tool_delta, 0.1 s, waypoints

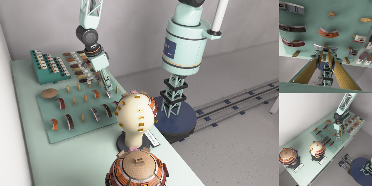R -129 715 1033, 27 95 16, -50 0 86, 21. Camera 788, 5 59 81, 100 -8 0

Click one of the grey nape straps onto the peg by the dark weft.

R477459459505513503479
